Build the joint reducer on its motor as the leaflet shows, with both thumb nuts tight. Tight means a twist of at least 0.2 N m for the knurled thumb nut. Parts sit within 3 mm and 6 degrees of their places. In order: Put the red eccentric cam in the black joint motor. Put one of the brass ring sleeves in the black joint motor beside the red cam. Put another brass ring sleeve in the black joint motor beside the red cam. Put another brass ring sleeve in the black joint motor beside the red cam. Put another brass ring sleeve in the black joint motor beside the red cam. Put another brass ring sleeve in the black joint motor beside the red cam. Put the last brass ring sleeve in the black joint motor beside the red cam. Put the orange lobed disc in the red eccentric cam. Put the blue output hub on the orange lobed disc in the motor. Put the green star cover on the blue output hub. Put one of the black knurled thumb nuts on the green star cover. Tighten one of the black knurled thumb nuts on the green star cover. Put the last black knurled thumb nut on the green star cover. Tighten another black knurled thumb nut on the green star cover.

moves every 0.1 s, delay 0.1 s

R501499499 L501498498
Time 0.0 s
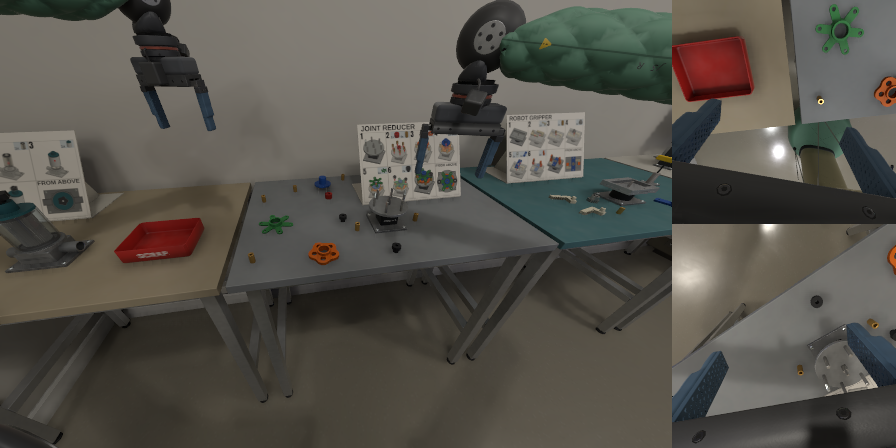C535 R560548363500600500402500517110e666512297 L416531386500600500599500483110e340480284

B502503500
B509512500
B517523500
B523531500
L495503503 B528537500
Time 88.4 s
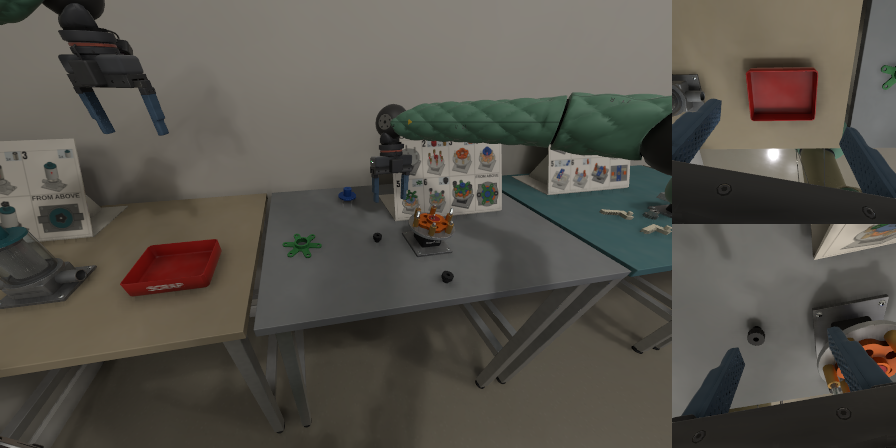C535 R539587404508596472596500529078e628521334 L396531373499600500600501494110e326496269

R479503518495483498500
R479503518496483498500
R479504520496482498500e451506523
R480503521496482497500e446495519
R481503521496483496500e445494516
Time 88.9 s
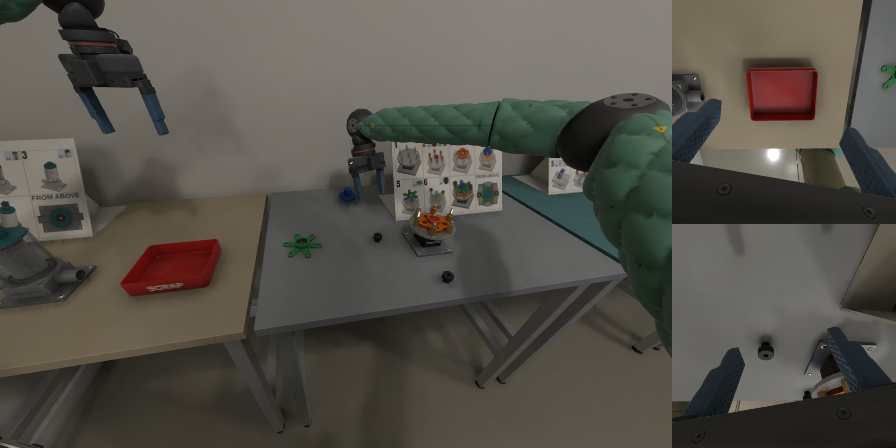C535 R527589415523592468581500559078e605521344 L396531372499600500600501494110e327496268

R481503522498483497500e449504516
R482503523499483499500e451503513
R482503524500483500500e451500510
R482503524501483500500e454505509
R482504524501482500500
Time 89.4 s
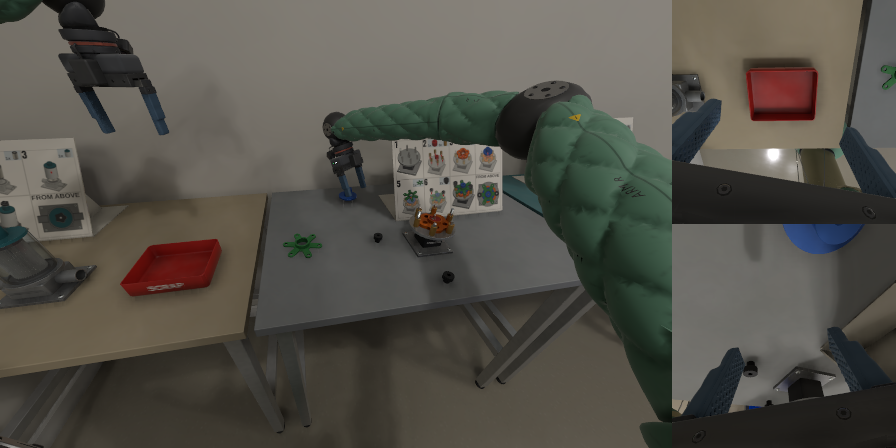C535 R517592429534590475558501582078e582519349 L397531372499600500600501494110e327496268

R481504525501482500500
R481504526501482500500
R481504525501483500500
R481505524501482500500
R482505524501482500500
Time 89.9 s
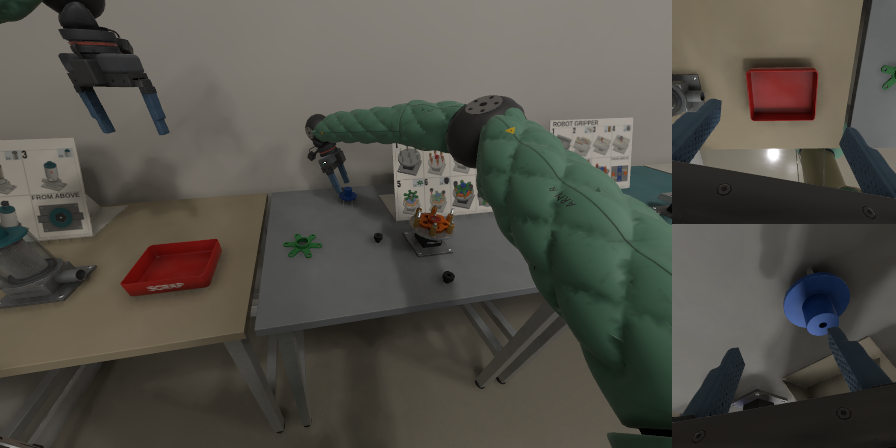C535 R505595443541591488527501596078e563525352 L397531372499600500600501494110e327496268

R486509521501482500500
R489513515501484500500
R495513508501488500500
R499509503501492500500
R501504500501496501500
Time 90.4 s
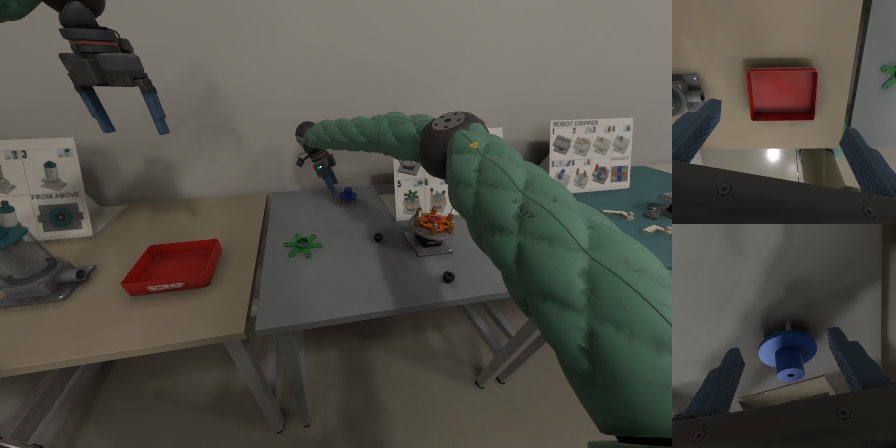C535 R500601451543590499501500600078e556530352 L397531372499600500600501494110e328495268

hold
R501499498
hold
hold
hold
R502498498
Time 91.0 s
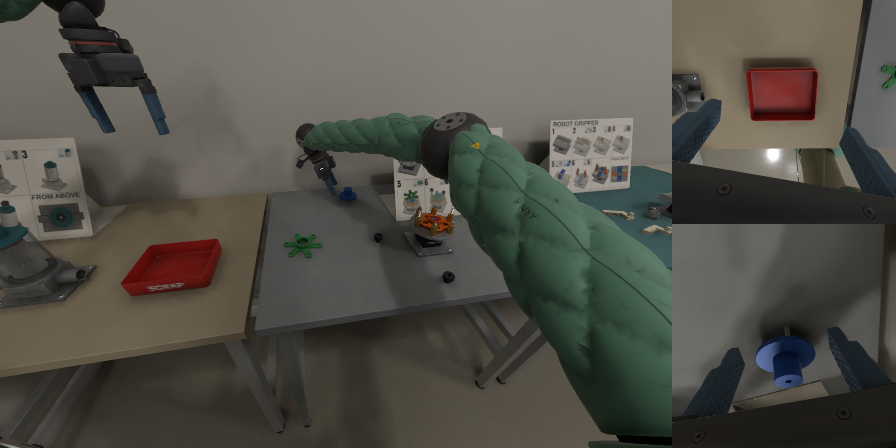C535 R500602451542591500500500600078e556530353 L397531372500600500600500494110e328496268

hold
hold
hold
R505499498500500503474
R509499497500500507500
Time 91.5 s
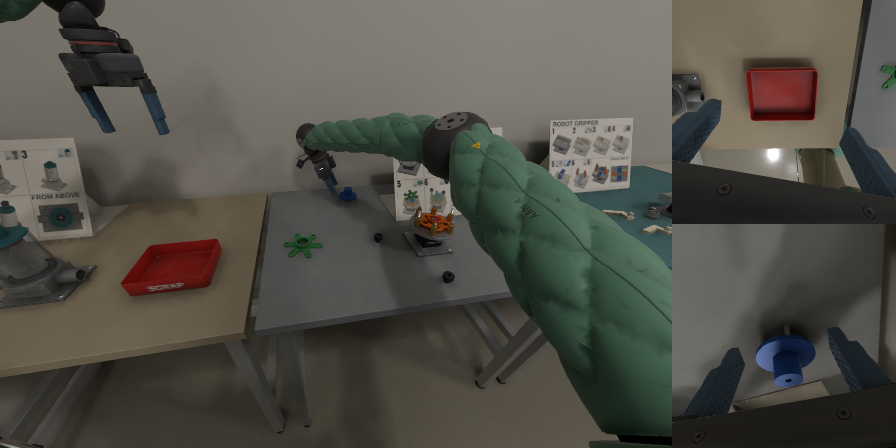C535 R500602451541591500500500600078e559530353 L397531372499600500600501494110e328496268

R514499497500500512500
R516499496500500515500
R518499496500500516500
R517500496500500516500
R515501497500500516500
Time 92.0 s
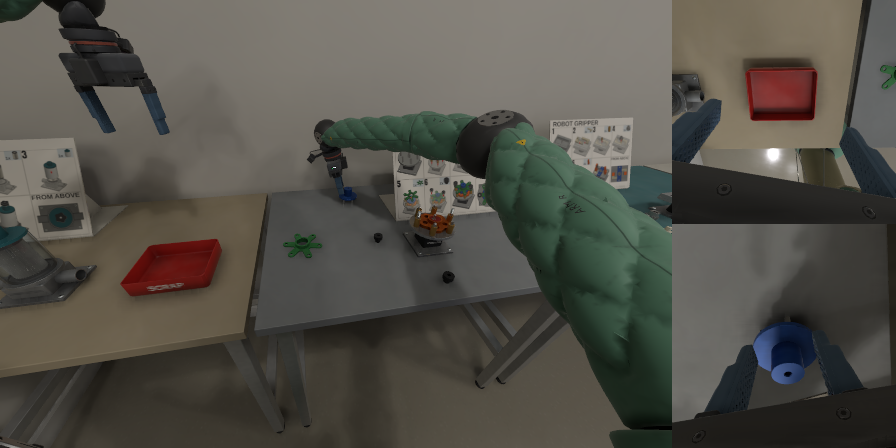C535 R508602450518598500500500600052e581531352 L397530372499600500600501494110e327496268

R513502497500500515500
R509502497500500510500
R506503498
R502502498
hold
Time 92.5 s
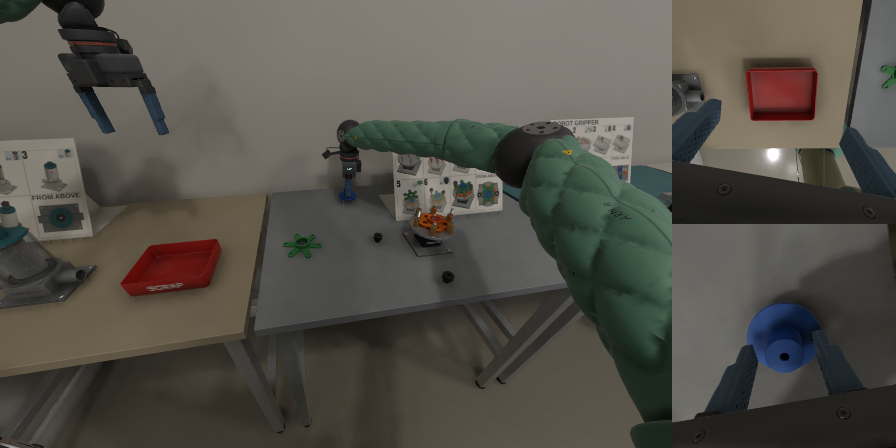C535 R512604449500600500500500600052e592534351 L396531372499600500600501494110e327496268

R501498499500500500460
R501498499500500500460
R502498499500500500460
R501499498500500500460
R501499498500500500468
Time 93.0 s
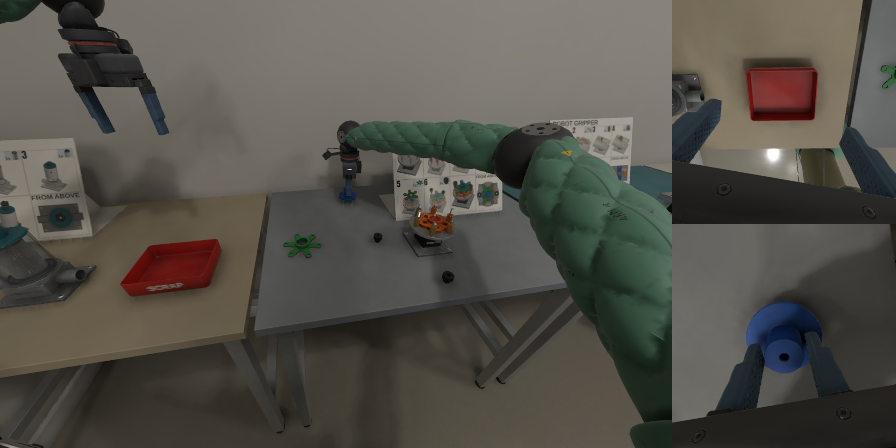C535 R513604449500600500500500600031e592534351 L397531372499600500600501494110e327496268

hold
hold
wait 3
R500492499
R501484498501499500500
R502471496501497500500e493490500
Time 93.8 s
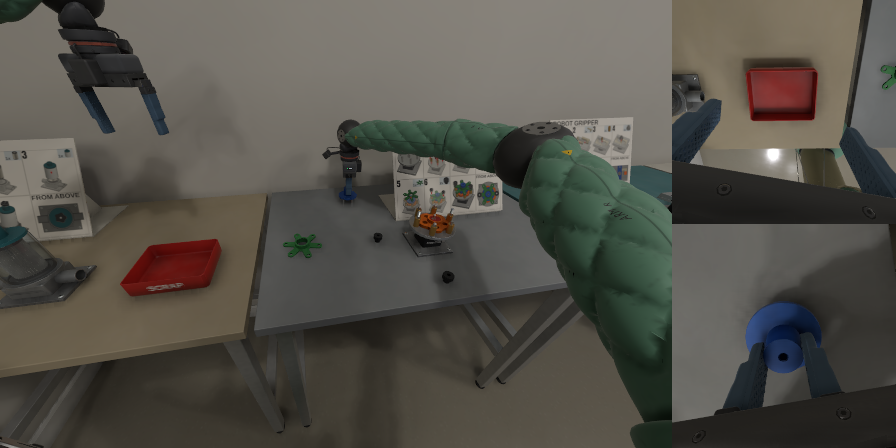C535 R512602449501600500499500600031e593533350 L397531372499600500600501494110e327496268

R505462492500495501500e497485498
R511459482500493501500
R519465470500493500500
R525475462500493500500
R527484458499494500500
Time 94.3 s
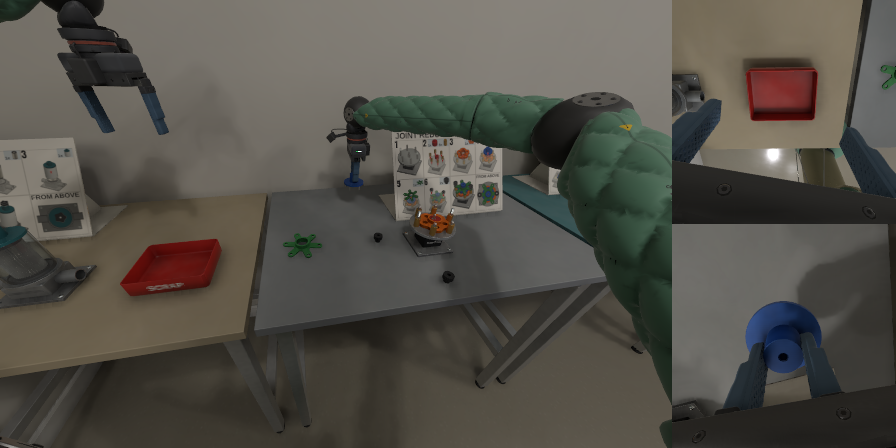C535 R520584437500600501487499599031e607521344 L397530372500600500600500494110e327496268

R529487456499494500500
R528488456499494500500
R529488457499494500500e537494479
R531488457499494500500e537494477
R533488459499494500500e536497476
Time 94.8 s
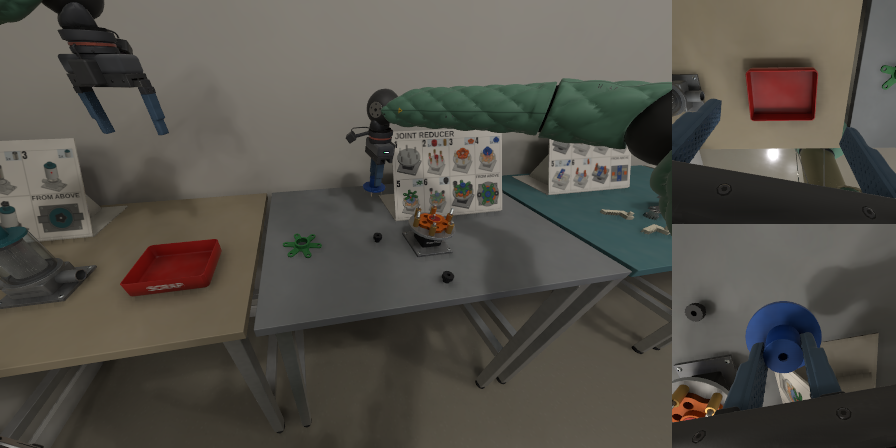C535 R538578412500600501475499597031e631515330 L396531372500600500600500494110e326496268

R536488460499494500500e536500475
R537488462499494500500e535501474
R539488464500493500500e534500472
R540488465500494500500e534502470
R540489467499494500500e532504470
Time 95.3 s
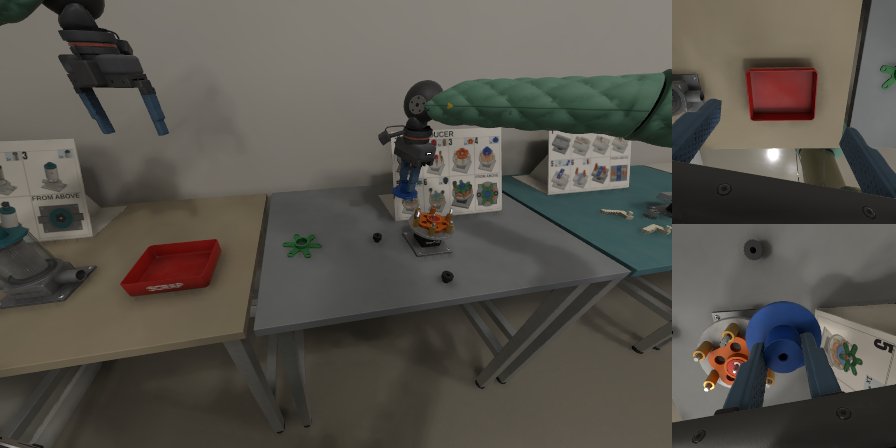C535 R556572395500600501464499593031e653514313 L396531373500600500600500494110e326496269

R538496470499493500500e530508472
R534506473499493500500e526512476
R522517482499494500500e517515487
R509523492500496500500e506514499
R502520498500497500500e500510505
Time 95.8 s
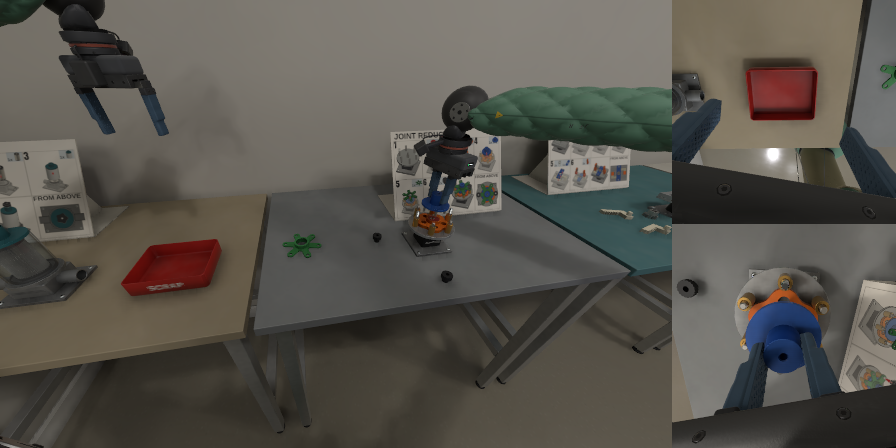C535 R570578384500600500454500589031e665519302 L396530373499600500600501494110e326496269

R501512499
R501504498
hold
hold
R501498499
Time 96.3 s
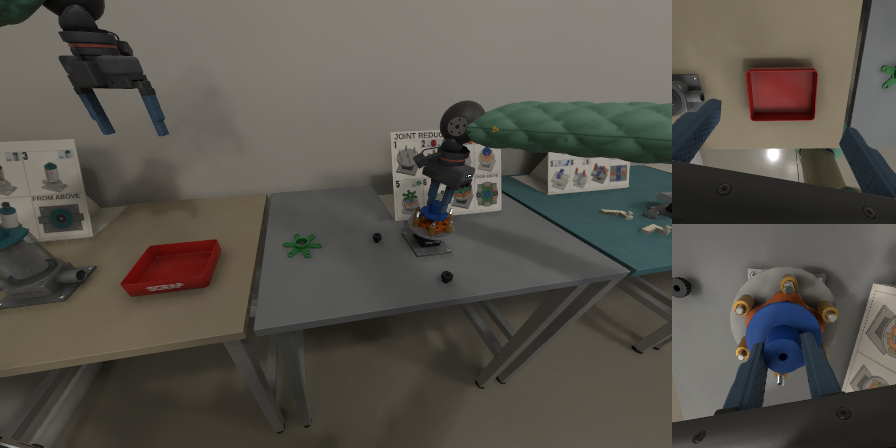C535 R570582384500600500453500588031e666521301 L396531373499600500600501494110e326497269

hold
hold
R500499499
R500499499
hold
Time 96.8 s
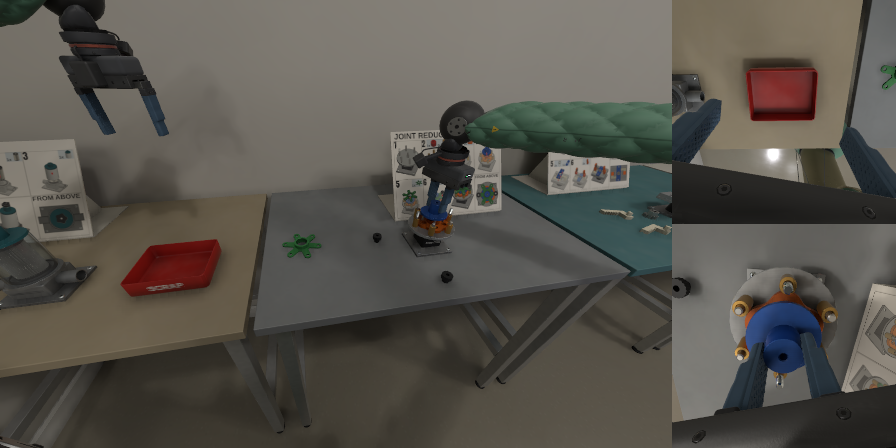C535 R570582384500600500453500588031e666521302 L396531373499600500600501494110e326497269

hold
R501499499
R502500500500500499500
R503501499
R502502499
R501503499
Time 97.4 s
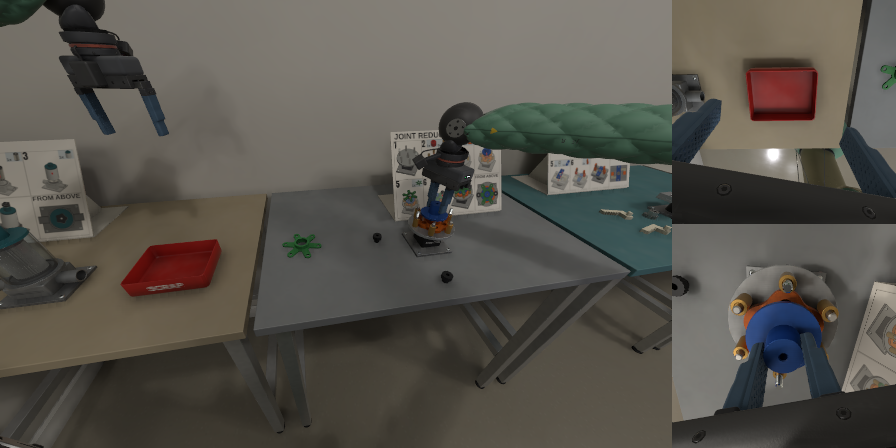C535 R570583385501600500453500588031e666521302 L396531373499600500600501494110e326497269

R500503499
R500504499
R501503499
R501503499
R500502499
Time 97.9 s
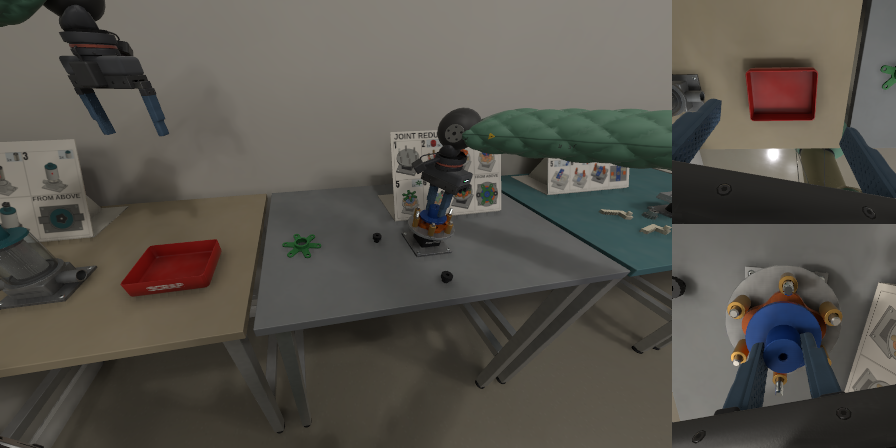C535 R570586384501600500453501588031e666522302 L396531373499600500600501494110e326497269

R500501499
hold
hold
R501500499500500500510
R501500499500500500509
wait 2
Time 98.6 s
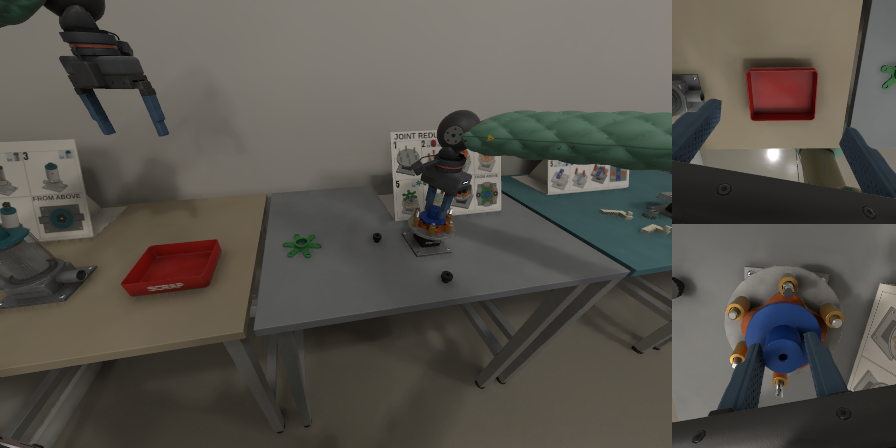C535 R570587385501600500453501588040e666523303 L396531373500600500600500494110e326497269

R501496499
R501490498
R497484498500500500522
R491479498
R478484498e485491514
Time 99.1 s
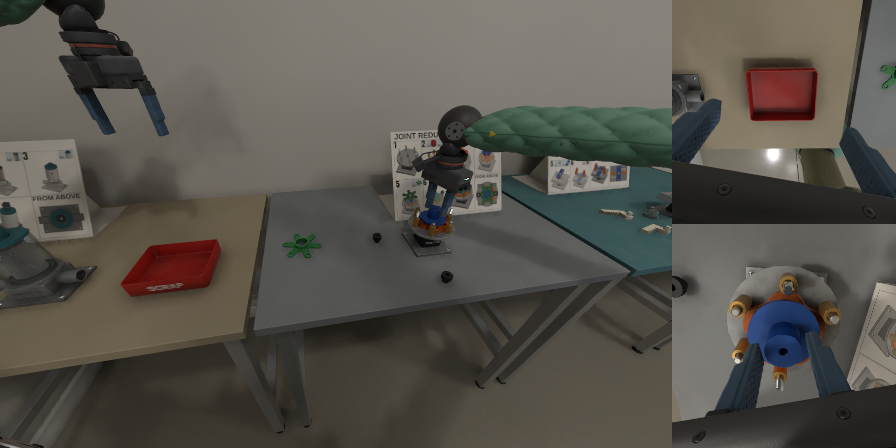C535 R569582384501600500453501588044e664520303 L396531373499600500600501494110e326497269

R463497498e477493524
R454507498e473498530
R450511497e470500532
R452511496500500501500e470501530
R451511496e467501531
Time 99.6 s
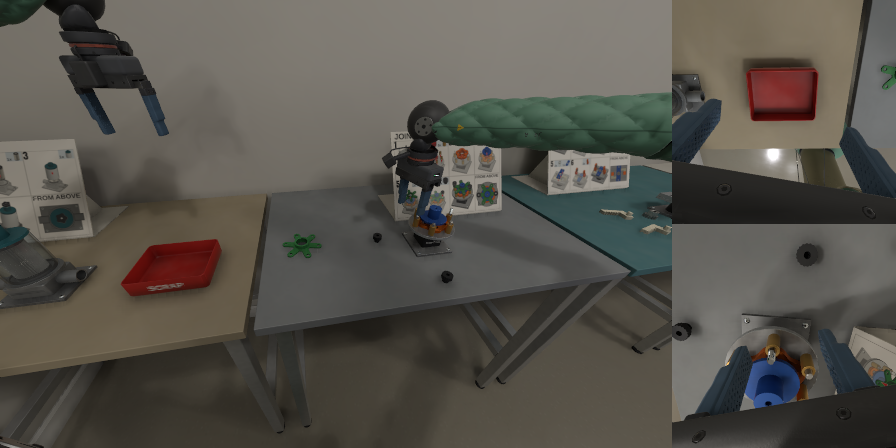C535 R547583383501600499453501588062e650517317 L396531373499600500600501494110e326496269

R452510496e466502530
R450511496e463504531
R451511497e461505530
R451511497e461505528
R450511497e458507528
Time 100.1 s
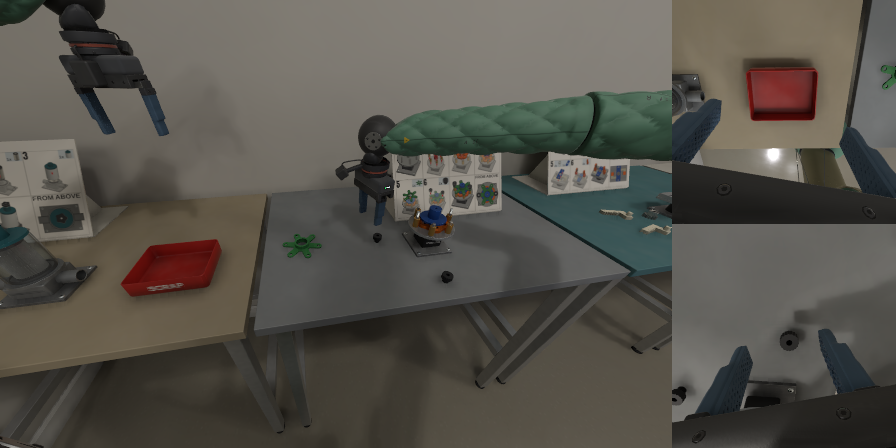C535 R517591381501600499453501588062e631517331 L396531373499600500600501494110e327496269

R451510497e457506526
R452510496e457507524
R451511496e455508523
R452511496501499501500e455509521
R454510497e456509519
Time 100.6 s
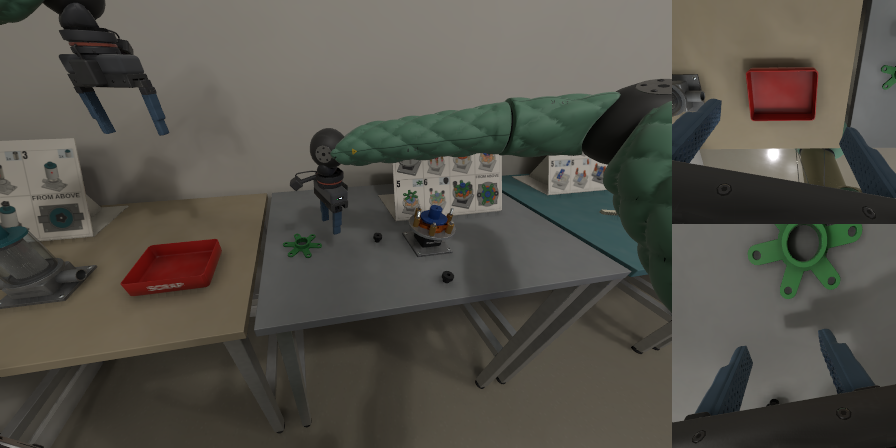C535 R492597380501600499453501588062e608519343 L396531373499600500600501494110e327496269

R462512497
R473515498
R484516498
R493512498
R499505499
